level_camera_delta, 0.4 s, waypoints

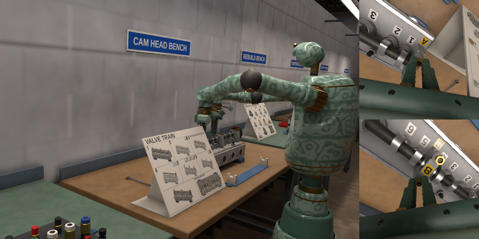R 207 341 1745, 0 100 0, 26 0 -97, 12. L 133 340 1552, 0 100 0, -25 0 -97, 12. Base. Camera 534, 1 16 99, 100 -6 0

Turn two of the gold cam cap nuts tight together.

R500499500500501500510 L502499500500501500515 B500500500
